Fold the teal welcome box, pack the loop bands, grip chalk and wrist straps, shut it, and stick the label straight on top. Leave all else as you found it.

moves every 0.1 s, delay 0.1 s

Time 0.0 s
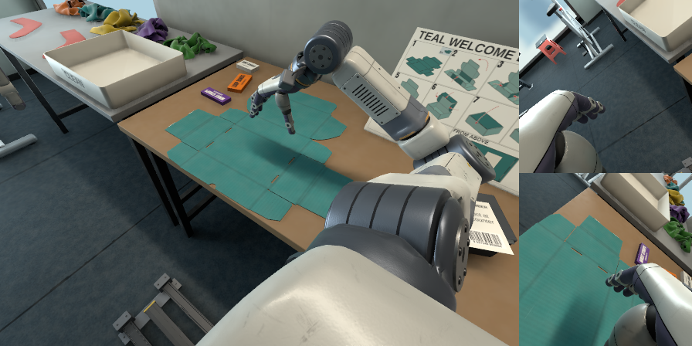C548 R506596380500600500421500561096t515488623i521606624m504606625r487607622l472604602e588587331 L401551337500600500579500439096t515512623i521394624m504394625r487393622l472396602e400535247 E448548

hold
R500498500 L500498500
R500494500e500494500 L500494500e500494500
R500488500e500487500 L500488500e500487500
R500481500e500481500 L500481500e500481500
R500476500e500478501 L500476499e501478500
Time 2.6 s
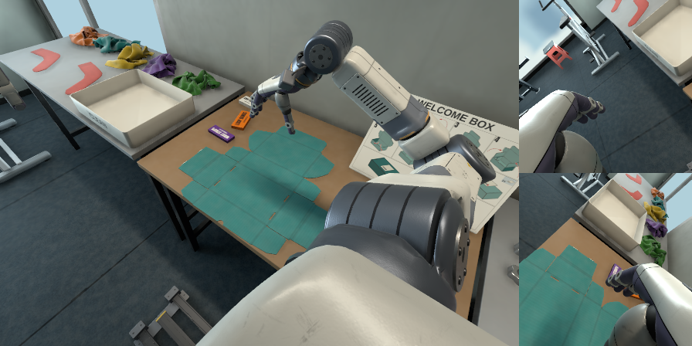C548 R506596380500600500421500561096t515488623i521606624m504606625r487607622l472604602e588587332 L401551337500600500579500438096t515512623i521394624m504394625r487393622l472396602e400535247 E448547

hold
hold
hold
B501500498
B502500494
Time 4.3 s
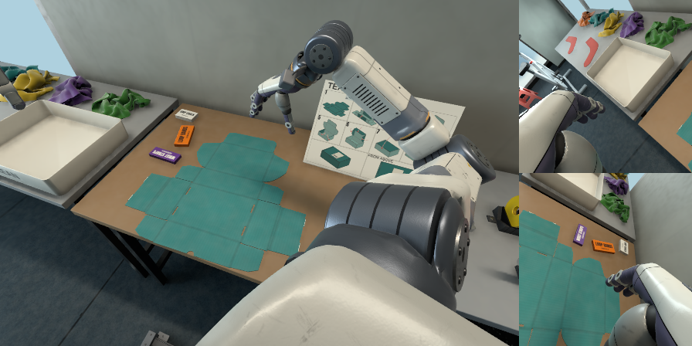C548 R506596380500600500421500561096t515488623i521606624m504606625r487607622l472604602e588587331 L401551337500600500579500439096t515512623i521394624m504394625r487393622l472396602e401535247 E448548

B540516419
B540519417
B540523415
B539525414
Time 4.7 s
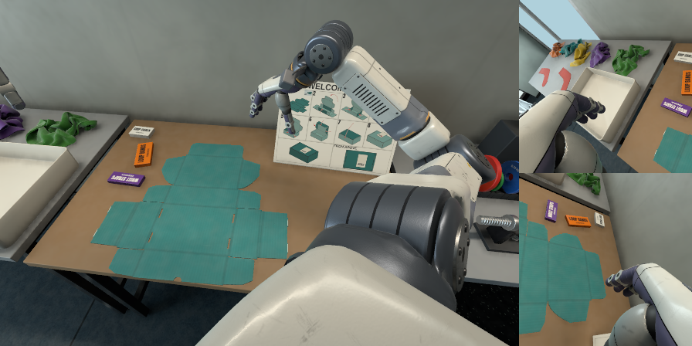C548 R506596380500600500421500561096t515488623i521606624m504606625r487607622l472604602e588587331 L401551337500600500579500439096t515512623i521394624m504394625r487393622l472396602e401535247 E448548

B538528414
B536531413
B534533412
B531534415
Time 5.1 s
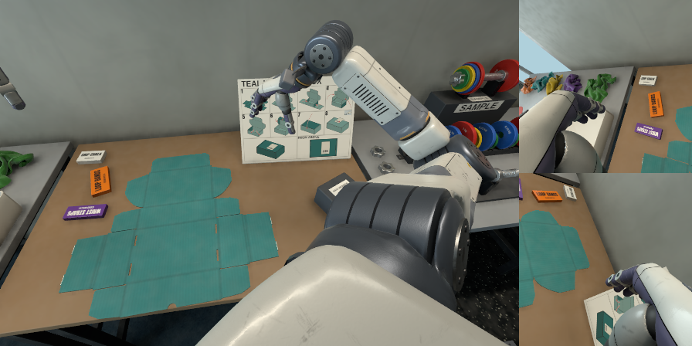C548 R506596380500600500421500561096t515488623i521606624m504606625r487607622l472604602e589587328 L401551337500600500579500439096t515512623i521394624m504394625r487393622l472396602e399535251 E448548

B528535417
B525535419
B521534421
B518533425
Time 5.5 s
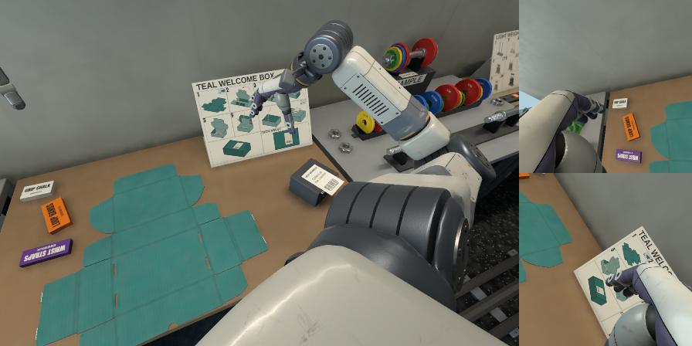C548 R506596380500600500421500561096t515488623i521606624m504606625r487607622l472604602e588587331 L401551337500600500579500439096t515512623i521394624m504394625r487393622l472396602e401535247 E448548

B515532430
B512531433
B509527438
B507524444
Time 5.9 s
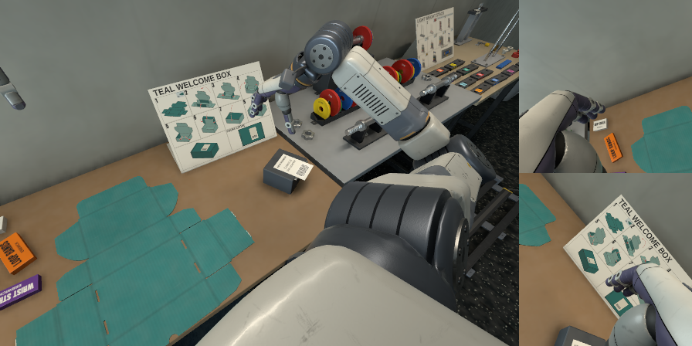C548 R506596380500600500421500561096t515488623i521606624m504606625r487607622l472604602e589587328 L401551337500600500579500439096t515512623i521394624m504394625r487393622l472396602e400535249 E448548

B505522450
B504519456
B503516461
B501513469
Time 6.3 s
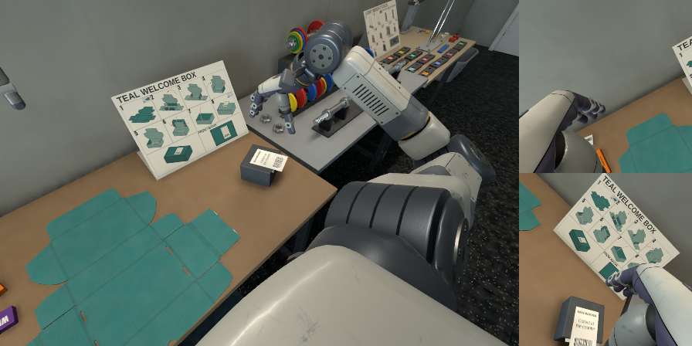C548 R506596380500600500421500561096t515488623i521606624m504606625r487607622l472604602e588587331 L401551337500600500579500439096t515512623i521394624m504394625r487393622l472396602e400535247 E448548

B501510476
B501507483
B500504490
hold
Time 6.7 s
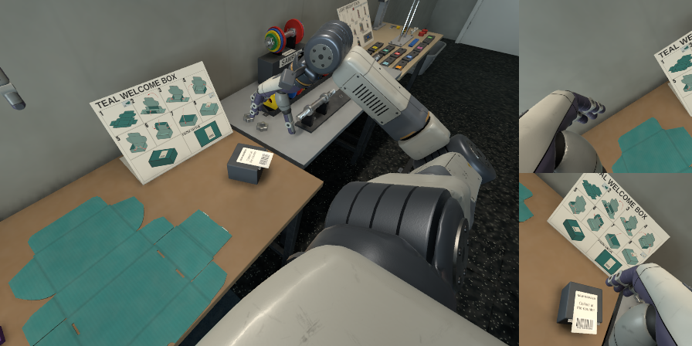C548 R506596380500600500421500561096t515488623i521606624m504606625r487607622l472604602e588587332 L401551337500600500579500439096t515512623i521394624m504394625r487393622l472396602e400535248 E448548

hold
hold
E513501
E539503
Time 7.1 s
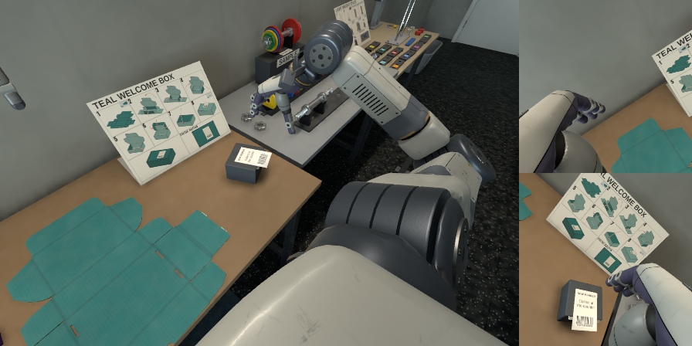C548 R506596380500600500421500561096t515488623i521606624m504606625r487607622l472604602e588587331 L401551337500600500579500438096t515512623i521394624m504394625r487393622l472396602e401535247 E448548

E573506
E605509
E627511
E636512
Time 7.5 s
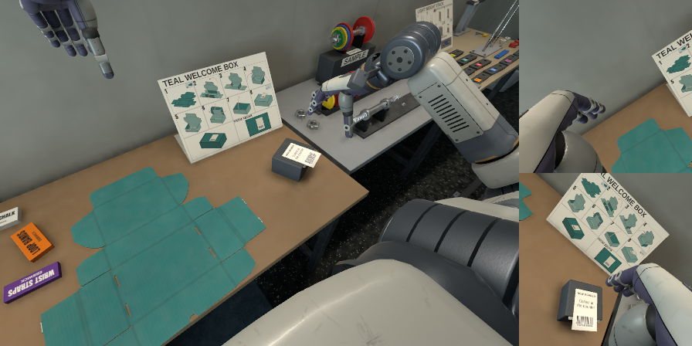C550 R550595371500600500443500582096t515488623i521606624m504606625r487607622l472604602e614587300 L437550362500600500557500418096t515512623i521394624m504394625r487393622l472396602e410534276 E465549

E628511
E605509
E569506
hold
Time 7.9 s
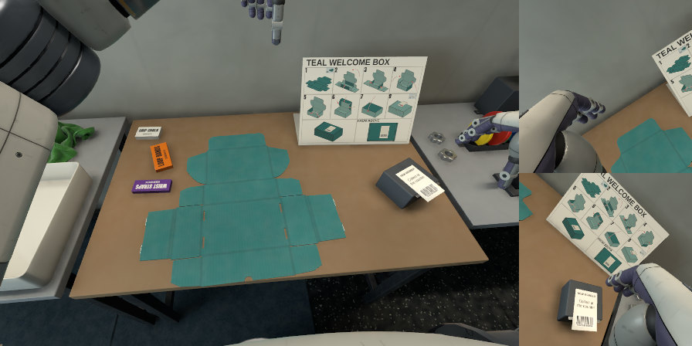C552 R612594328500600500491500600096t515488623i521606624m504606625r487607622l472604602e633586234 L509549375500600500509500400096t515512623i521394624m504394625r487393622l472396602e443534315 E495552

hold
hold
hold
hold
hold
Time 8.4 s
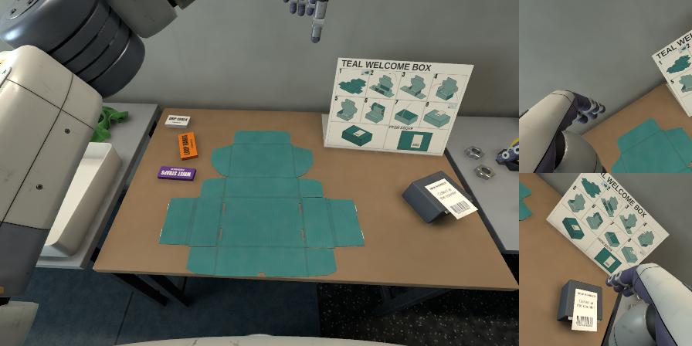C553 R620594318500600500500500600096t515488623i521606624m504606625r487607622l472604602e632586223 L522549374500600500500500400096t515512623i521394624m504394625r487393622l472396602e451533319 E500552

hold
Lm500503500
Li498500500m500520498r500513502l500503502
Li496500500m500547483r500540494l502524507
Li495500500m502555459r502561468l506556494
Lm502538455r503550450l507560465
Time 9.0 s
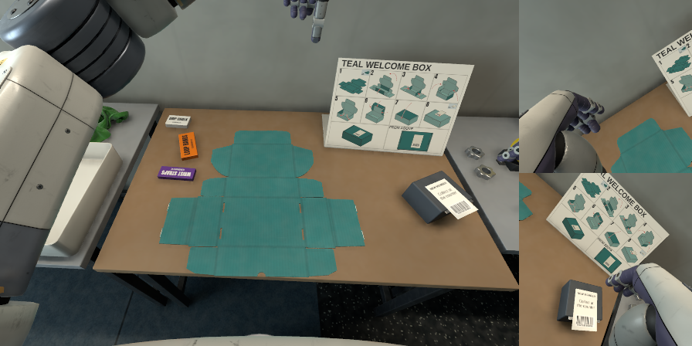C553 R620594318500600500500500600096t515488623i521606624m504606625r487607622l472604602e632586223 L522549374500600500500500400090t515512623i519394624m504419621r487411623l472403606e451533319 E500552

Li498500500m502514469r502523458l504536454
Lr501504479l501508468
Lm500500496r500500494l500499486
Lr500500495
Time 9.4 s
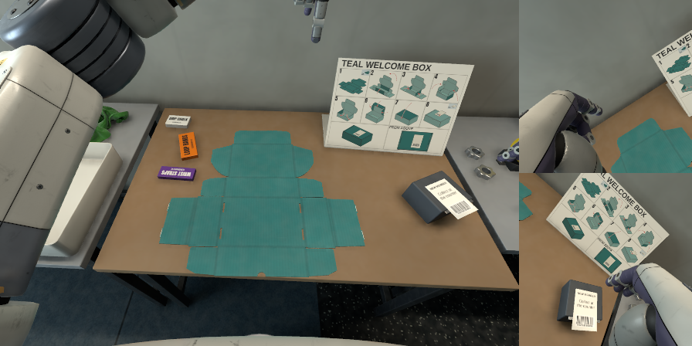C553 R620594318500600500500500600096t515488623i521606624m504606625r487607622l472604602e632586223 L522549374500600500500500400072t515512623i515395624m506456576r490460572l478462565e451533319 E500552

Rm500497500 Lr500500495l501500497
Ri498500500m500480498r500487501l500497502 Lr500499497
Ri496500500m501453483r500460494l502476507
Ri495500500m502445459r502440468l506444494
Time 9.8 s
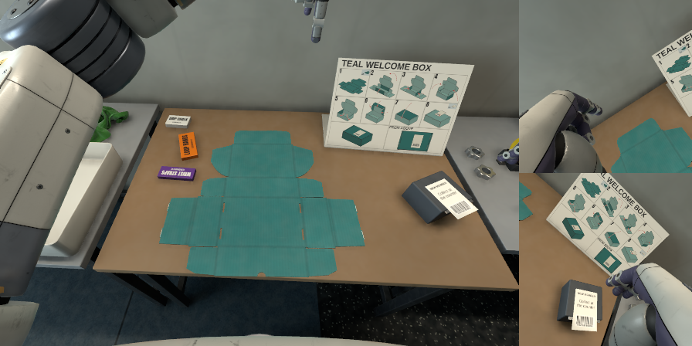C553 R620594318500600500500500600096t515488623i520606624m504592624r487598622l472602604e632586223 L522549374500600500500500400072t515512623i515394624m506456575r490460566l479461560e451533319 E500552

Rm502462455r503451451l507440465
Ri498500500m501486469r503477455l504464454
Rl501492468
Rm500500496l500501486
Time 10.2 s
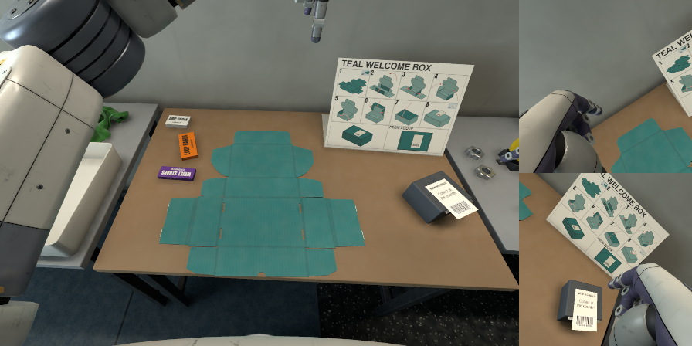C553 R620594318500600500500500600072t515488623i516605624m506544577r490540572l478538568e632586223 L522549374500600500500500400072t515512623i515394624m506456575r490460567l479461560e451533319 E500552

Rr500500497
Rl501500497 L500501500
L499504501499502500500
L498510501497505500500
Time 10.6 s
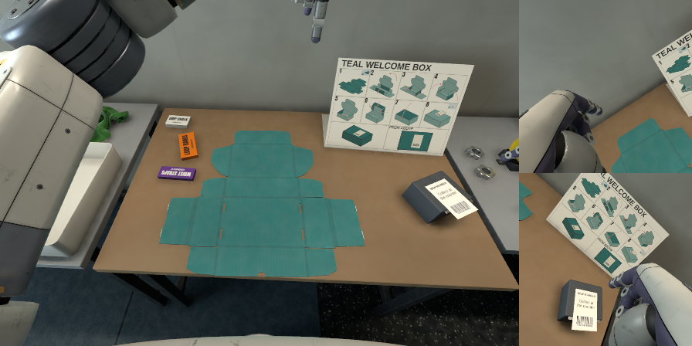C553 R620594318500600500500500600072t515488623i515606624m506544575r490540567l479539560e632586223 L522549374500600500500500400072t515512623i515394624m506456575r490460567l479461560e451533319 E500552

L496517502495509500500e495517505
L494524504493512499500e492527506
L492530505492515498500e488532506
L489535505492518497500e485536506
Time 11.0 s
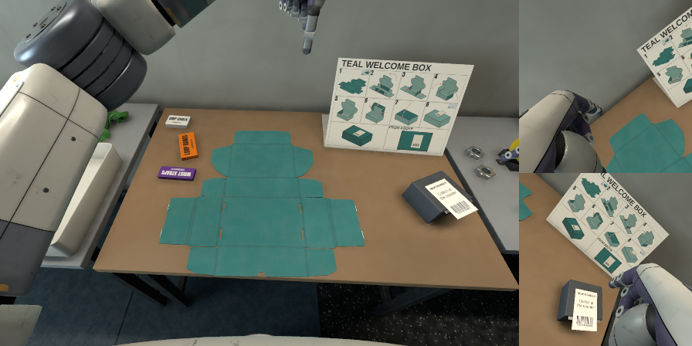C553 R620594318500600500500500600072t515488623i515606624m506544575r490540566l479539560e632586223 L520555375500600494489494401072t515512623i515394624m506456575r490460567l479461560e448540321 E500552

L486539505492520497500e484541504
L483544505493521495500e482547502
L479549505494522494500e478552498
L475553506496522493500e478556494
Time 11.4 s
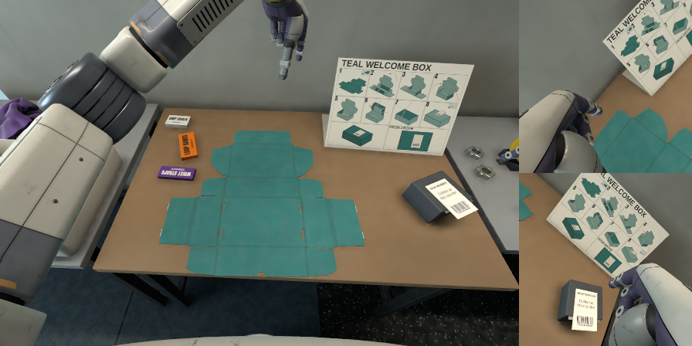C553 R620594318500600500500500600072t515488623i515606624m506544575r490540566l479539560e632586223 L514573376502598482459484410072t515512623i515394624m506456575r490460567l479461560e442556322 E500552

L470556506497522492500e478558489
L466559504499521491500e476559484
L462561502502519491500e475558479
L459563500505517492500e475557474
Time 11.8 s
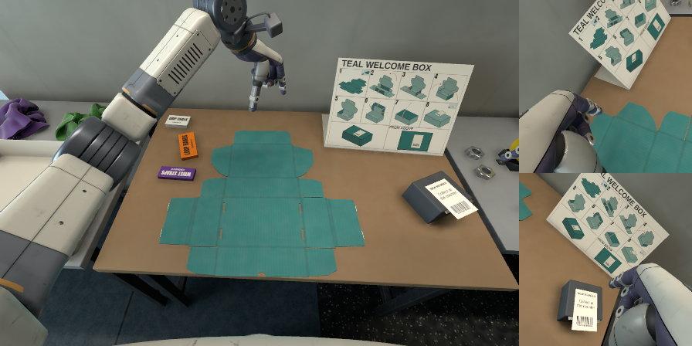C553 R620594318500600500500500600072t515488623i515606624m506544575r490540566l479539560e632586223 L502596378507597477433488427072t515512623i515394624m506456575r490460567l479461560e433578318 E500552

L455563498507516492500e476554470
L453563496508514493500e477549467
L452561493509511495500e478545464
L452558491509509497500e479539463
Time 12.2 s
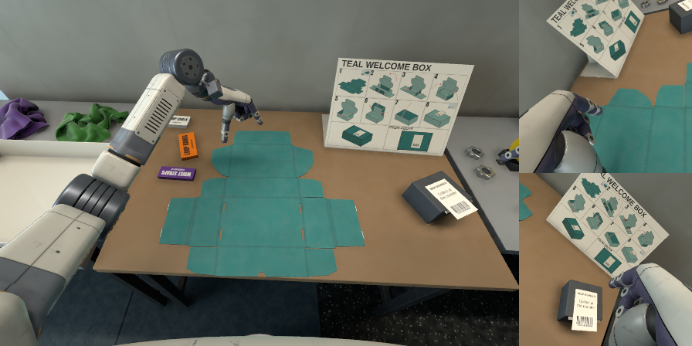C553 R620594318500600500500500600072t515488623i515606624m506544575r490540566l479539560e632586223 L487618378513598484420500440072t515512623i515394624m506456575r490460567l479461560e423600307 E500552

L454553488509508499500e480533464
L456548487509507500500e482527465
L459542486509506501500e484523467
L463535487508504502500e487518471
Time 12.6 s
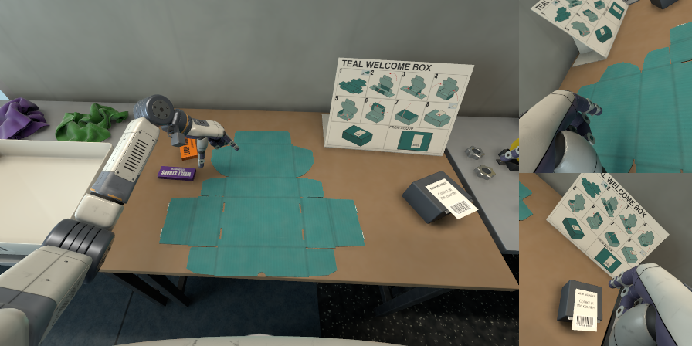C553 R620594318500600500500500600072t515488623i515606624m506544575r490540566l479539560e632586223 L468640374514599495414510450072t515512623i515394624m506456575r490460567l479461560e415614292 E500552

L469529489507503502500e489514475
L476522491505503502500e491510481
L483516493503502502500e494506487
L490509496502501501500
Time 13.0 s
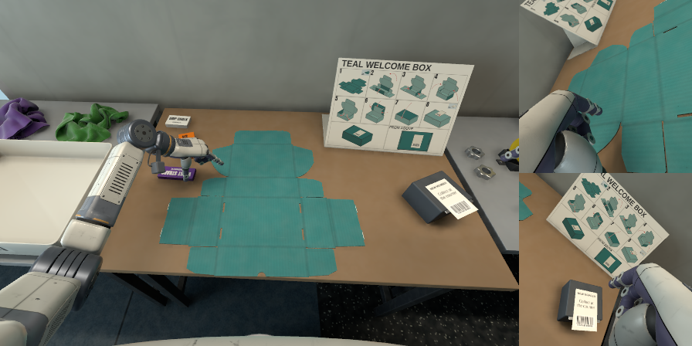C553 R620594318500600500500500600072t515488623i515606624m506544575r490540566l479539560e632586223 L454653369512599504411512457072t515512623i515394624m506456575r490460567l479461560e411620282 E500552

hold
hold
hold
hold
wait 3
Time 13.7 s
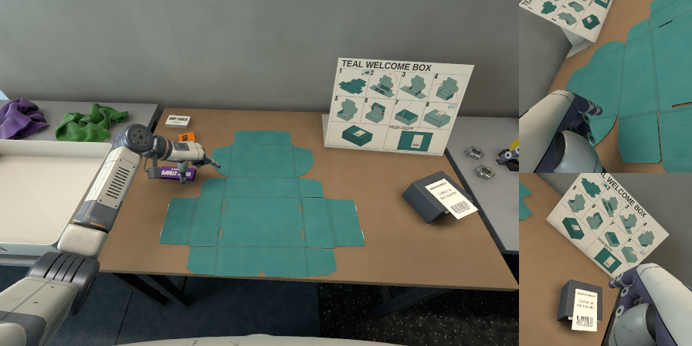C553 R620594318500600500500500600072t515488623i515606624m506544575r490540566l479539560e632586223 L452654369511599505411512457072t515512623i515394624m506456575r490460567l479461560e410621280 E500552

hold
R501502501
R502507502500499501500e498506501
R504514503500498502500e495513502
R506522506499497504500e492520505
R505530509499495505500e490523507
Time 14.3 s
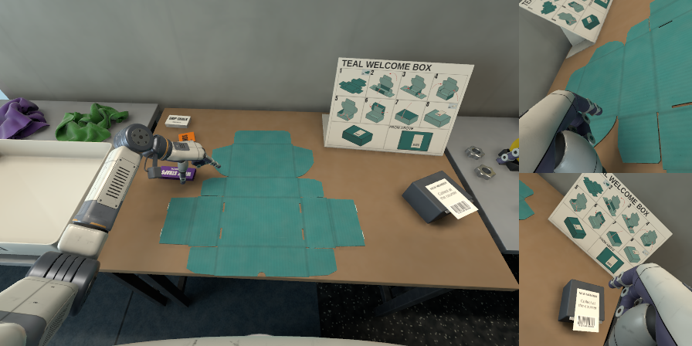C553 R621597318499600500498500600072t515488623i515606624m506544575r490540566l479539560e632588223 L452654369511599505411512457072t515512623i515394624m506456575r490460567l479461560e410621280 E500552

R502538513499493505500e487527510
R496545516500491506500e484532513
R489551522500489506500e480536519
R479554527500486506500e478537525
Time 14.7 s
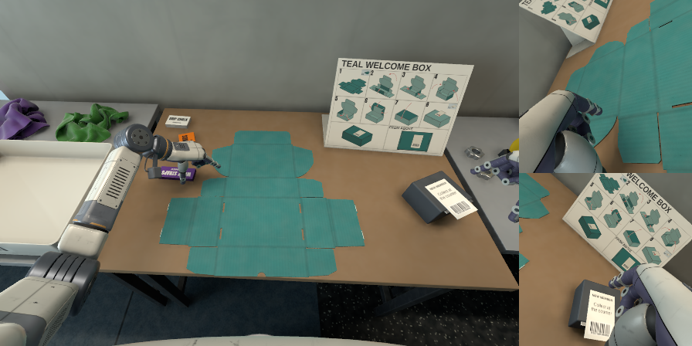C553 R620614324490599498487501599072t515488623i515606624m506544575r490540566l479539560e627599227 L452654369511599505411512457072t515512623i515394624m506456575r490460567l479461560e410621280 E500552

R467556533501483506500e474536532 L500500500
R455556538502480506500e471534537
R445551541504478504500e469530541
R435545543505476503500e468526545
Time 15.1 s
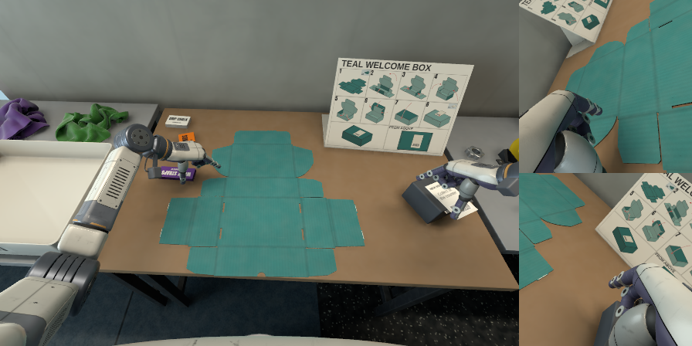C553 R606636337483598496463498593072t515488623i515606624m506544575r490540566l479539560e617613239 L452654368511599505411512457072t515512623i515394624m506456575r490460567l479461560e409621280 E500552

R429537543506475501500e467520547
R426530541507475500500
R426522538508475499500
R430515533508477498500
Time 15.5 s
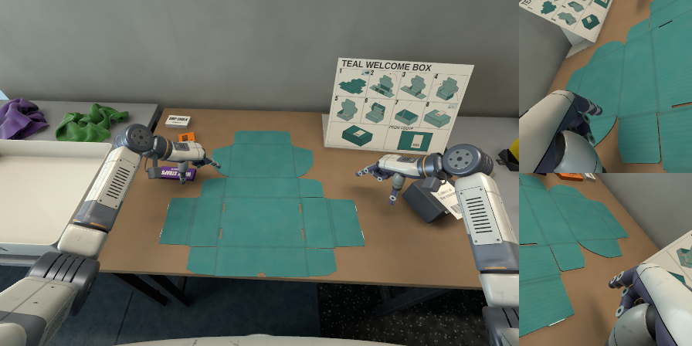C553 R577651354483598497434490574072t515488623i515606624m506544575r490540566l479539560e604621258 L452654368511599505411512457072t515512623i515394624m506456575r490460567l479461560e410621280 E500552

R438509527508479496500
R448505522507482496500e479497531
R458502517506486497500e484496525
R470501512505490498500e488496518
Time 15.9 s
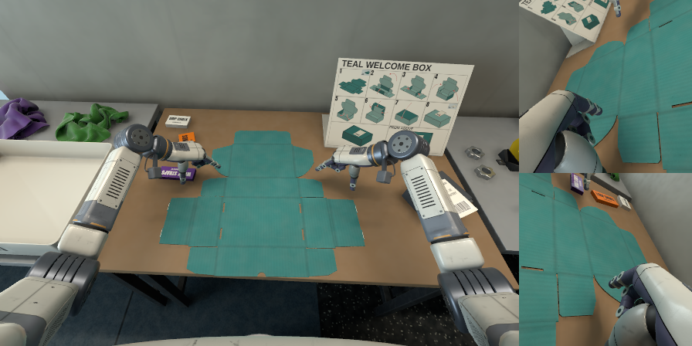C553 R556654364487599502416488554072t515488623i515606624m506544575r490540566l479539560e593622274 L452654368511599505411512457072t515512623i515394624m506456575r490460567l479461560e410621280 E500552

R482500506503494499500e492499510
R493500502e497499504
R498500500500499500500
hold
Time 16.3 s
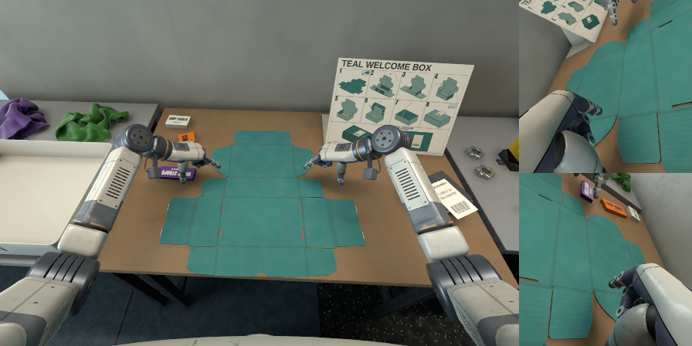C553 R547654368489599505411488544072t515488623i515606624m506544575r490540566l479539560e589621279 L452654368511599505411512457072t515512623i515394624m506456575r490460567l479461560e410621280 E500552

hold
R500502500t500502501i500498501 L500502500t500498501i500502501
R500503500t500507502i500493502m500500499r500500499l500500499 L500503500t500493502i500507502m500500499r500500499l500500499
R500505500t500504501i500496501l500501500 L500505500t500496501i500504501l500499500
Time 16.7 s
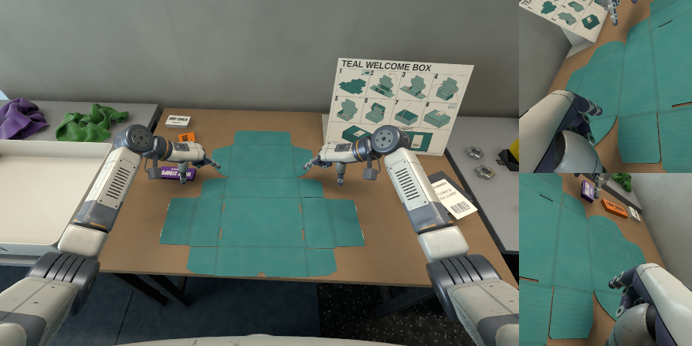C553 R547655368489599505411488544070t515489623i515604624m506544575r490540566l479539560e589621279 L452655368511599505411512457070t515511623i515396624m506456575r490460567l479461560e410621280 E500552

R500505500t500511503i500492502l500500499 L500505500t500489503i500508502r500500499l500500499
R500505500t500522503i500482502m500500497r500500498l500500498 L500505500t500478503i500518502m500500497r500500497l500500498
R500504500t500502500i499502499m500500501r500500501l500500501 L500504500t500498500i500498499m500500501r500500501l500500501
R500504500l500500501 L500504500r500500501l500500501
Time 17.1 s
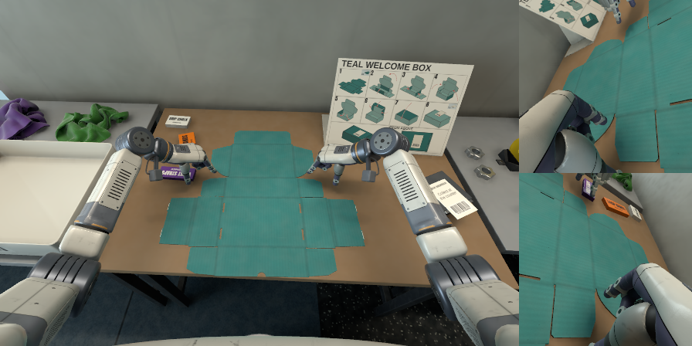C553 R547657368489599505411488544043t515506627i516584629m506544572r490540565l479539558e589621279 L452657368511599505411512457043t515494627i516416629m506456572r490460564l479461558e410622279 E500552

R500504500t500491498 L500504500t500509498i499486497
R500505500t500499499 L500505500t500501499
R500505500i500499498 L500505500i500501498
R500504500t500502499i500501498 L500505500t500498499i500499498
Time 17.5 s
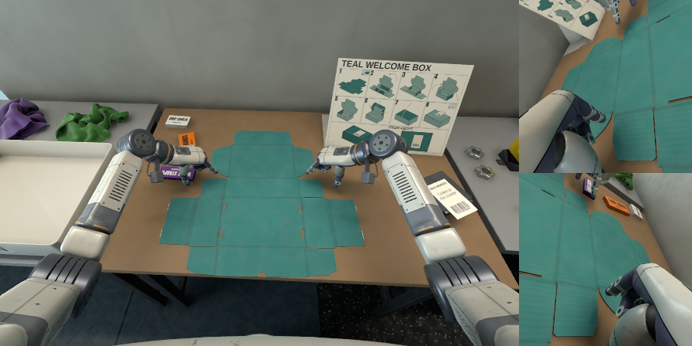C553 R547659368489599505411488544055t515499625i515593627m506544575r490540566l479539560e588621278 L452659368511599505411512457055t515501625i515407627m506456575r490460566l479461559e410622279 E500552

R501504500t500502500i500509498 L500504500t500498500i500491498
R501505500t500503500 L500504500t500497500
R500505500t500504498 L500504500t500496498i500494499
R500504500 L500504500
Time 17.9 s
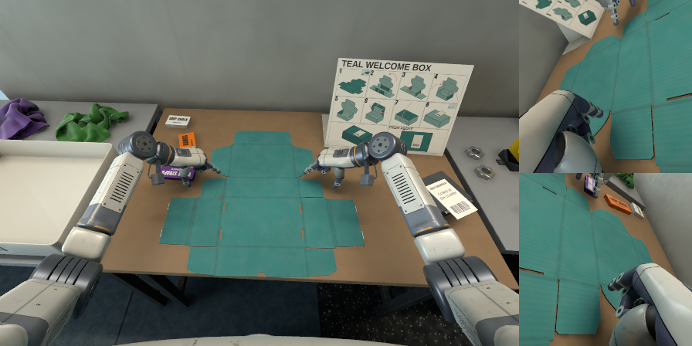C553 R547660368489599505411488544057t515501625i515601625m506544575r490540566l479539560e588622278 L452660368511599505411512457057t515499625i515398625m506456575r490460566l479461559e411622279 E500552

R500504500t500504495 L500505500t500496495
R500504500t500505493 L500505500t500495493
R500505500t500506491 L500505500t500494490
R500505500t500508493i500497501m500500499r500500499 L500504500t500492493i500501500
